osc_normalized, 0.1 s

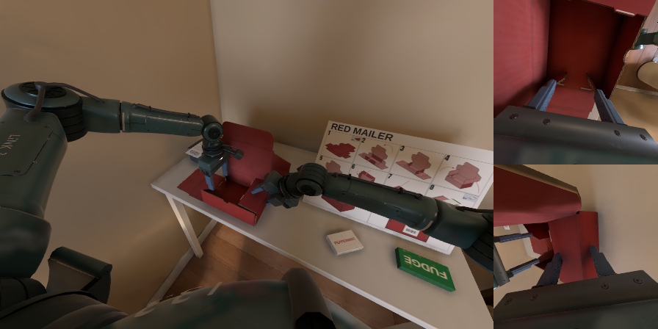R 460 67 73, 25 56 -78, -6 -80 -60, 53. L 492 237 76, 1 0 -100, -97 24 -1, 73. Base. Camera 108 22 510, 73 21 -65, 27 -96 0

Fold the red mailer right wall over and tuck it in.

[-0.001, 0.018, -0.001, -0.013, -0.009, -0.015, 0.04, 0.000, 0.000, 0.000, 0.000, 0.000, 0.000, -0.36, 0.000, 0.000, 0.000]
